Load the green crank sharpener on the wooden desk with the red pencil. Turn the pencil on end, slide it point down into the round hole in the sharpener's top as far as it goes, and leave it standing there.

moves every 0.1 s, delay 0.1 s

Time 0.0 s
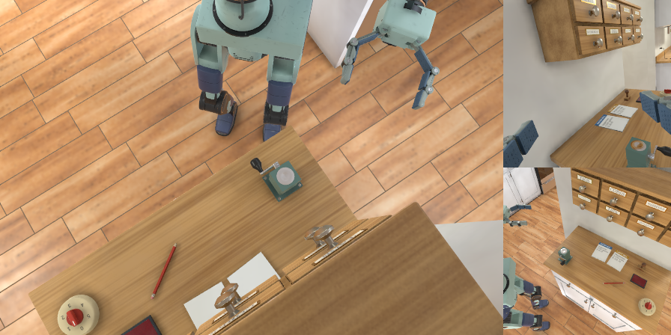C579 R557678319469507405405490531138e530601389

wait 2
Re499500490
Re499500484
Re499500484
Re500501485
Re499502485
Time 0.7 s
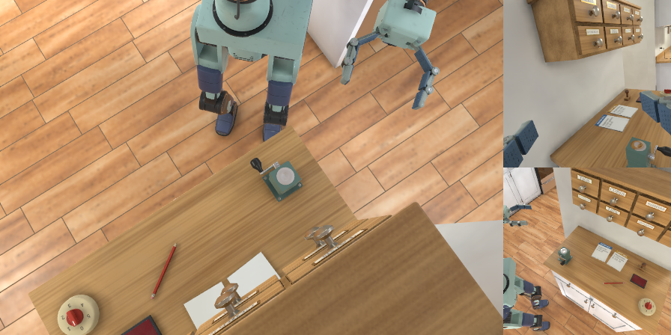C579 R557678319469507405405489531138e529601382

R499500499500500500460e499501485
R490503488502500499460e491497488
R480507475505501498460
R470509465507501497460
R466511462508501496460
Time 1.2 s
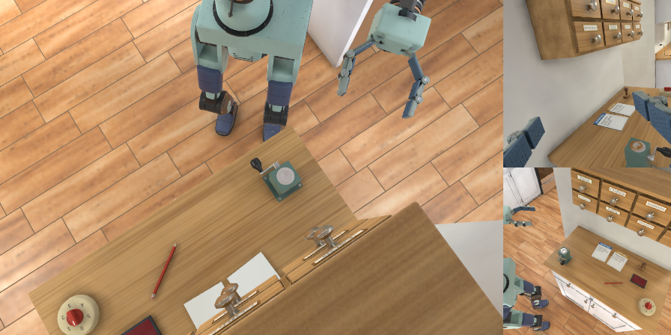C579 R551680311468512406405490531111e522599376

R463512462508501496460
R462513462508501496460
R461513462508501496467
R460513463509501496500
R461514465509500496500
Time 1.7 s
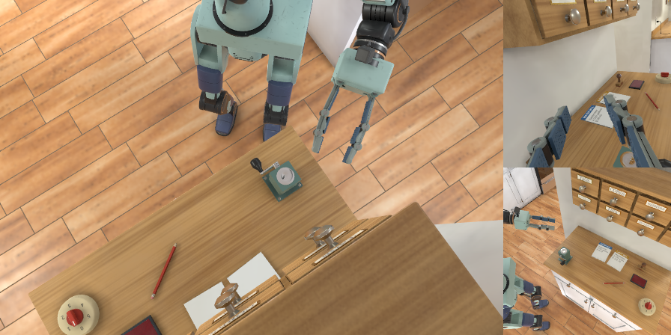C579 R531687290467528410406492532041e508594375

R460515466508500496500
R458516465508501496500
R458516466508501496500
R457516467508501496500
R457517468508501496500
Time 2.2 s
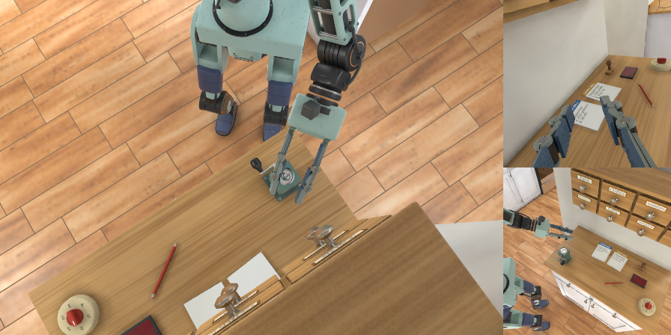C579 R509695272469544416406494532042e501594372

R458518469508500496500
R457518470509501496500
R455519470509501496500
R456520470508501496500
R458521472508501496500
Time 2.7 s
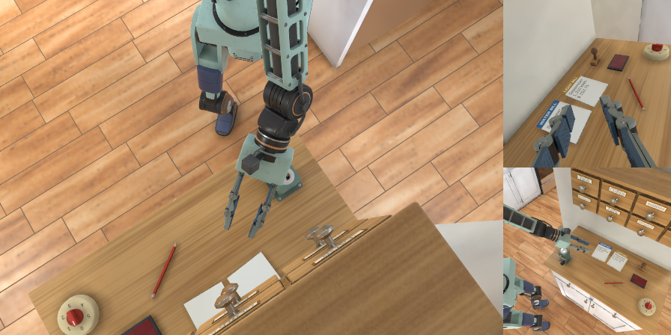C579 R483706254471560426406496534042e498596361

R458522473508501496500
R457523473508501496500
R456525473509501496500
R458526474509501496500
R460528475509501496500
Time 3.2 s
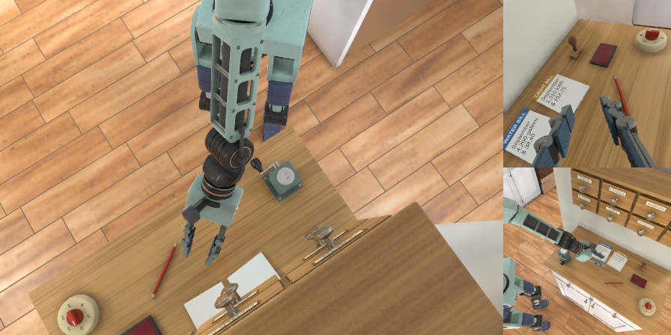C579 R463718241475572436406498535042e494605342

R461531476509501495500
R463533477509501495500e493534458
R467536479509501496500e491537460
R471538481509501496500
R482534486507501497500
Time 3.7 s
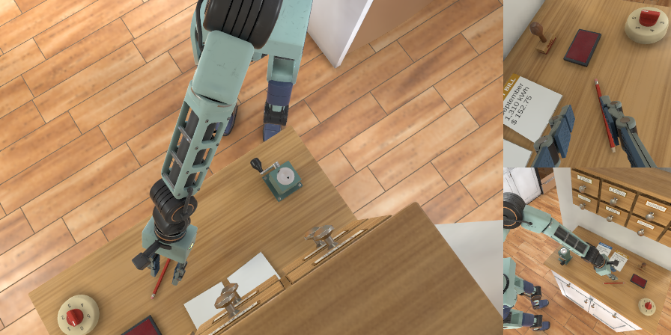C579 R443736229480585451407500536042e492624320

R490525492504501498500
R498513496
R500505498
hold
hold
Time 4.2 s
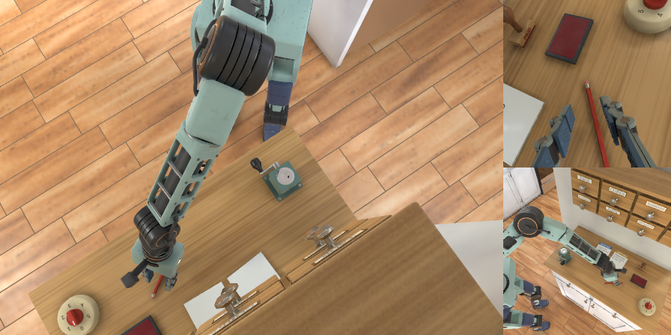C579 R439745225482588456407500537042e490631315

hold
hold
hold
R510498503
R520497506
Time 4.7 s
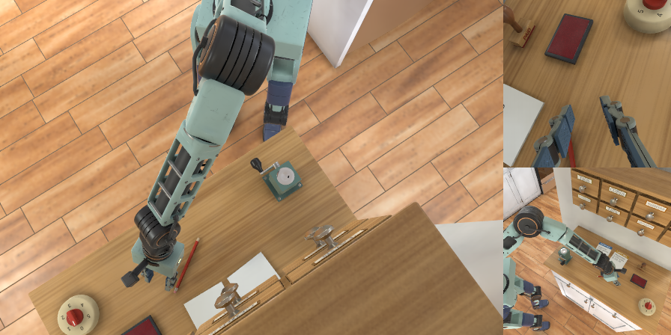C579 R439745225482588455407500537042e491630316

R528495507500501500500
R530496508
R523501505
R512505502
R503505500
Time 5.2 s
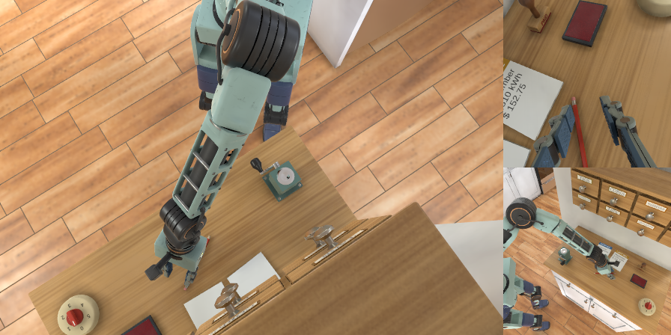C579 R452744229482588455408500538042e500627318

R501502500
hold
hold
R502502498
R505505496500501500500
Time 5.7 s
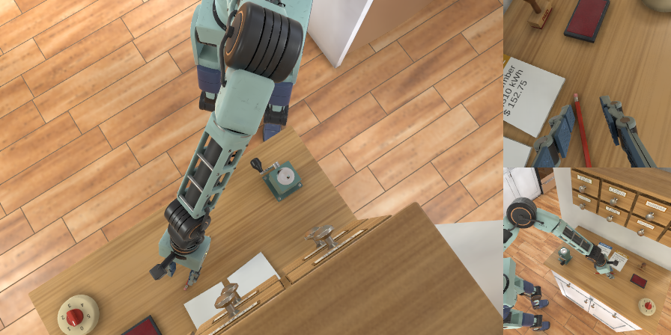C579 R453745229482588456408500538042e500628318

R508509494
R508512493500501500500
R505513495500501500500
R503511497500501500500
R502508498500501500500
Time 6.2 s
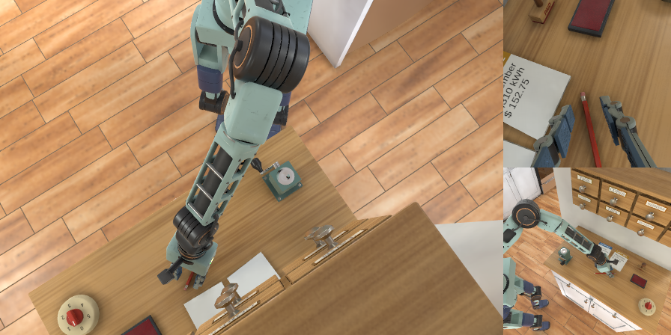C579 R456751226481588456408500540042e503633315

R501506499
hold
hold
R500503500500500500490
R500503500500500500490
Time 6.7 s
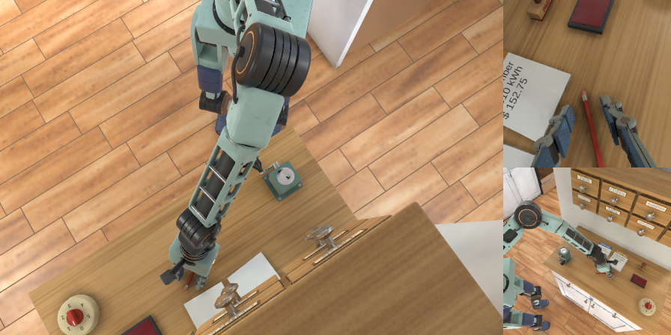C579 R457752225481588456409500540042e503634314

R500503500500500500490
R500503500501500500465
hold
hold
hold
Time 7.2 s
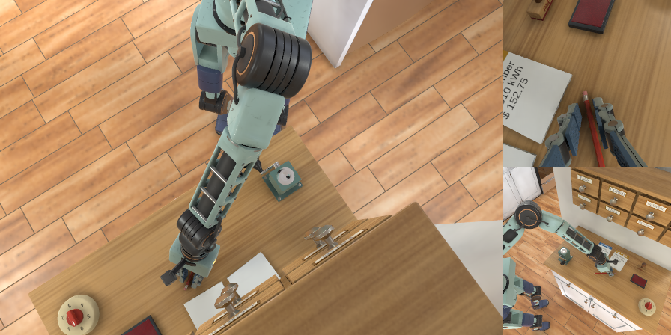C579 R457752225481588456409500540008e504634314

hold
hold
hold
hold
hold
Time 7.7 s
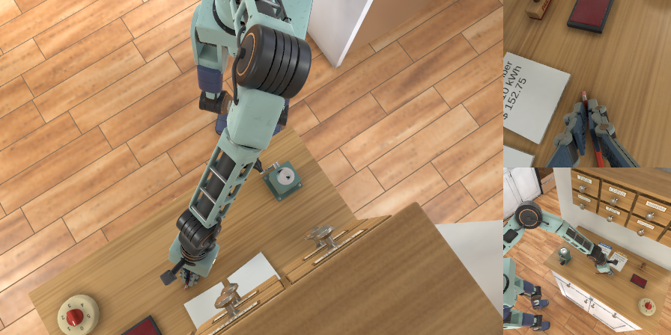C579 R456752225480588456409500541006e503634314

R503486503497501502500
R506470506493502505500
R510457510488503508500
R512454515486503510500
R515454518485504511500
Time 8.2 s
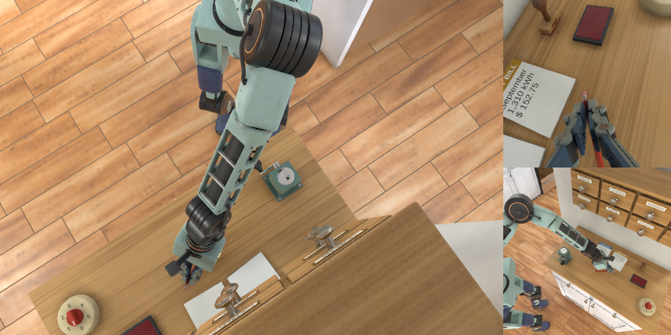C579 R460739229472579446410498543006e507621326

R518455521485504511500e519472537
R521458523484504511500e524479535
R524460524484504512500e524484534
R526464526485504512500e524489530
R528465528484504512500e524492528
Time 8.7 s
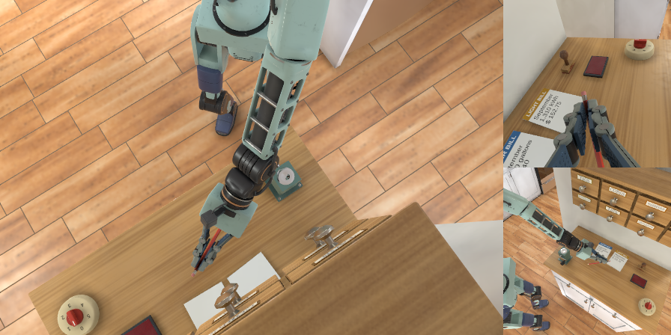C579 R471716241454553429414493551006e517608345

R529468529484504511500e525497523
R531471531484505511500
R532475532484505512500
R534479532483504512500
R534483532483504512500
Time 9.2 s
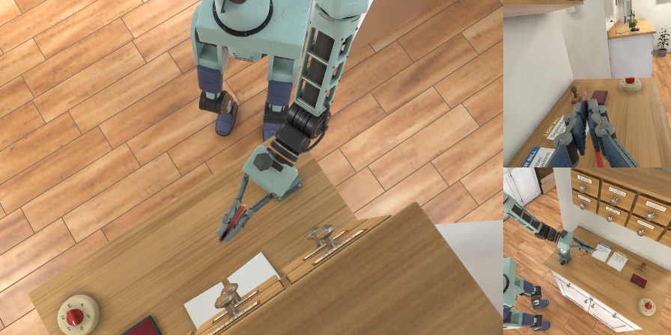C579 R487700258441521422419492559006e531609356

R534487533483504512500
R533492532484504511500
R533496531484505511500
R534501531484505512500
R534506531484504511500
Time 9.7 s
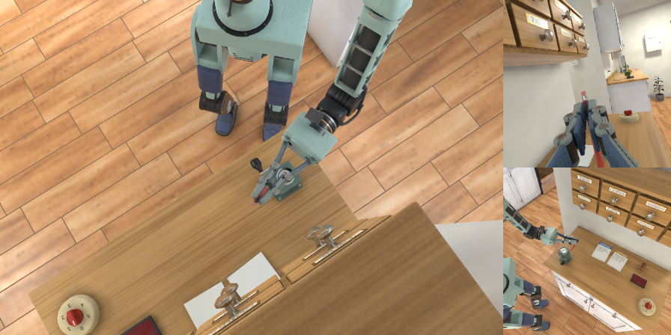C579 R504694276435484426425495566006e554625360

R530510529484504511500
R527513526485504510500
R522513520488503508500e527547507
R515511514492502506500e520535511
R507507507496500503500e512521509
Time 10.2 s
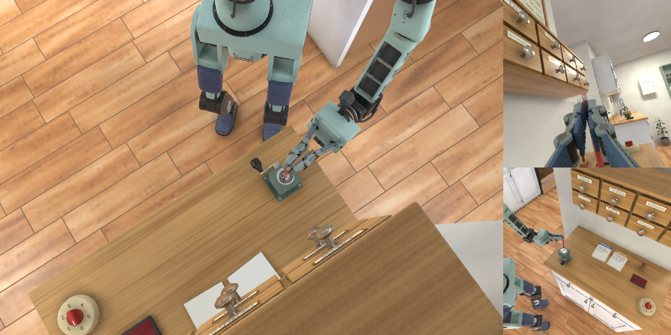C579 R519699290436455438430499572006e570649364

R503503502498500501500
hold
hold
hold
R498502499
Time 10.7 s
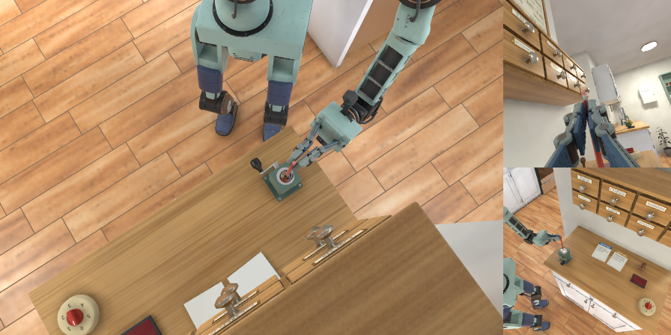C579 R520700291437452439431500572006e571652365

R497504499
R498505499
R499505500
R499505500500500499500
R500505500
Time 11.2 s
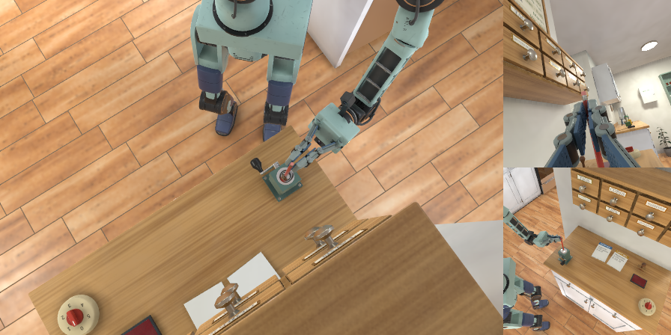C579 R519702291437452439431500572006e571654364

R500505500
R500505500
R500506500
R500506500
R500505500
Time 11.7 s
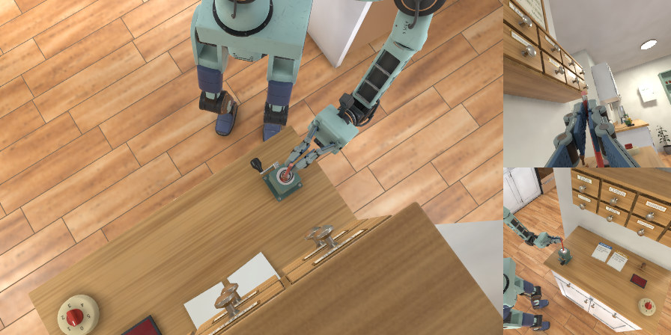C579 R519705291437452439431501572006e572656363

R499505500
R500505500
R500506500
R500506500
R500505500
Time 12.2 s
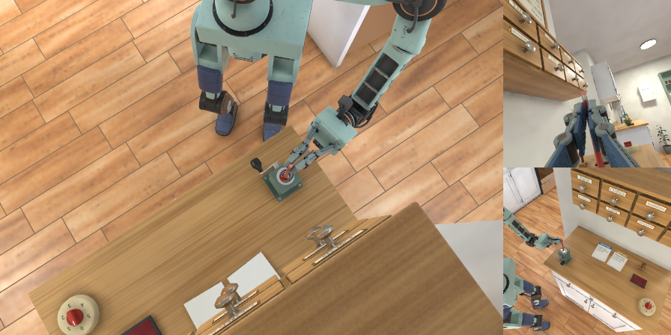C579 R519708291437452439431501572006e573659363

R500505500
R500505500
R500506500
R500505500
R500505500
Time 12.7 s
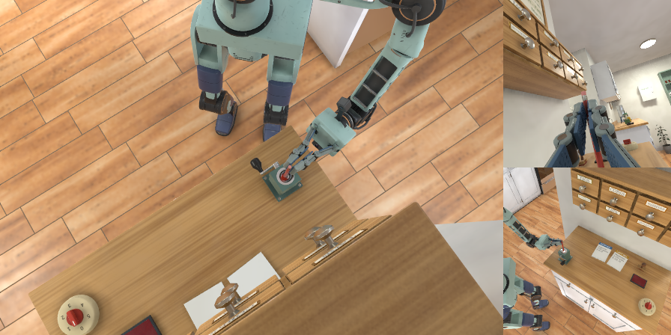C579 R519711291437452439431501572006e573662362

R500505500
R500506500
R500506500
R500505500
R500500500
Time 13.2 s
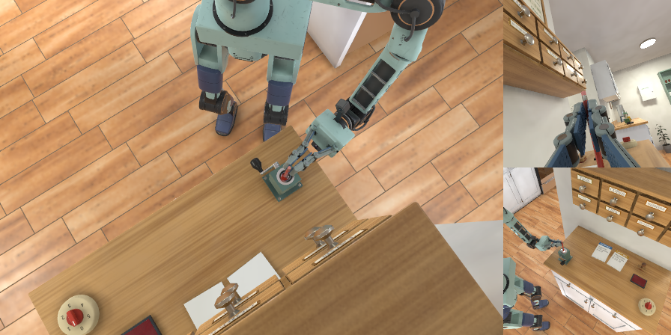C579 R519713291437452439431501572006e573665362

hold
hold
hold
hold
hold
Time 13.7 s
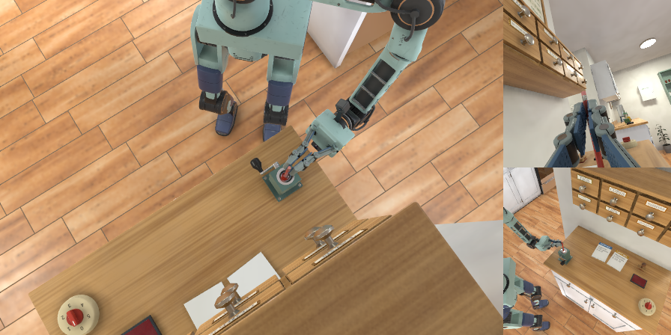C579 R519713291437452439431501572006e573664362

R500500500500500500535
hold
hold
hold
hold
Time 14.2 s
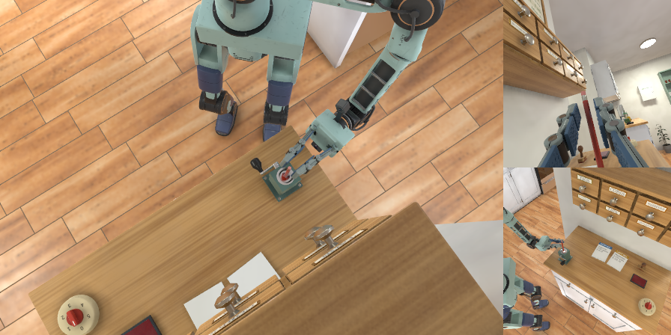C579 R519713291437452439431501572037e573664362

hold
R502499501
R511497510e504497514
R521493520e508495531
R528487527e507489536
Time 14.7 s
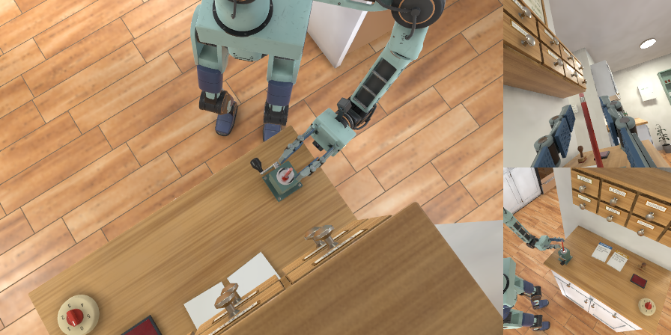C579 R522712294437452439431501572041e575663368

R530483529e505487541
R524484523e502487532
R516487515e500490519
R507492506
R502497502
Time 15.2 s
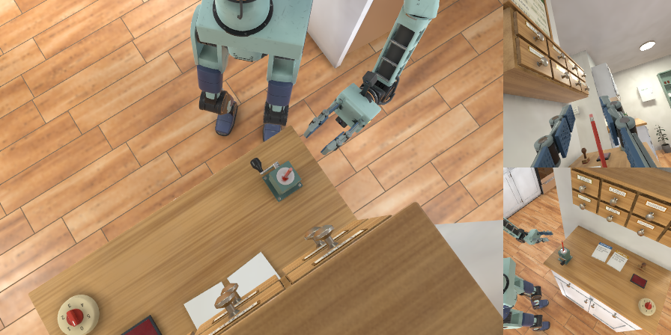C579 R534705306436453439430501572041e576656382

hold
hold
hold
hold
hold
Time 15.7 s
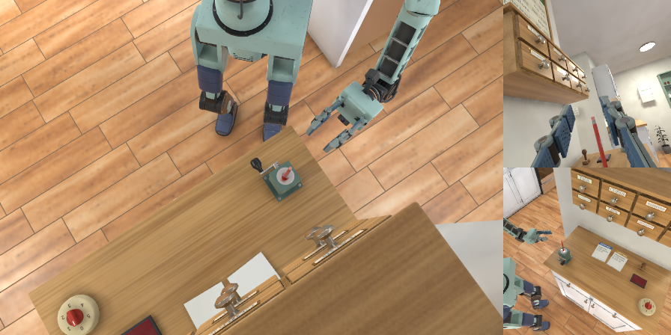C579 R534704306437452439431501572041e576657382

hold
hold
hold
hold
hold
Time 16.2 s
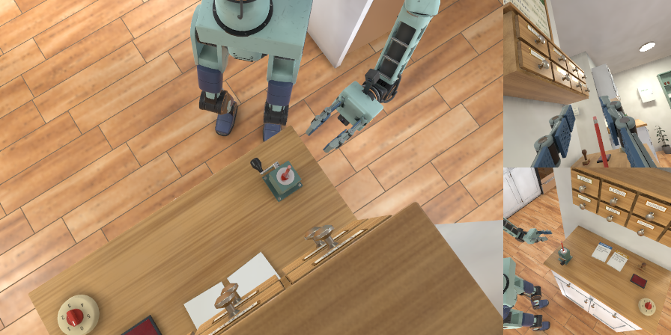C579 R534704306437452439431501572041e576657382

hold
hold
hold
hold
hold
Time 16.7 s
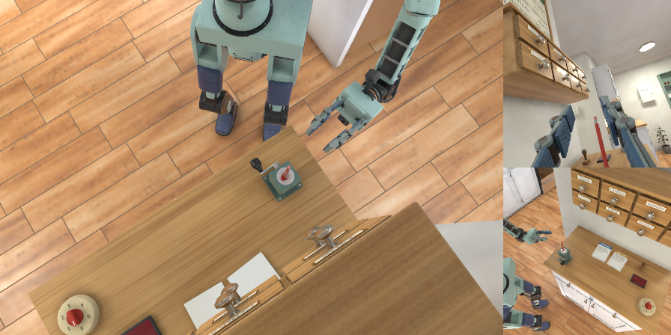C579 R534704306437452439431501572041e576657382

hold
hold
hold
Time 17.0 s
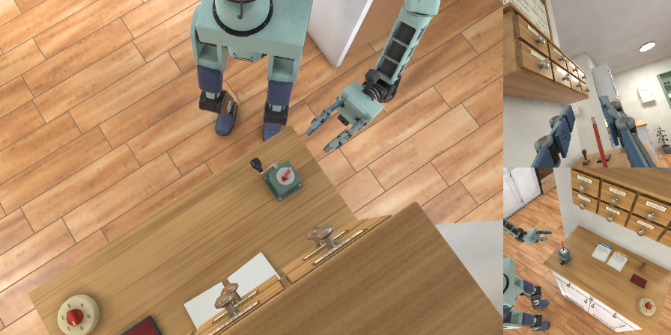C579 R534704306437452439431501572041e576657382

hold
hold
hold
hold
hold
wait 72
done
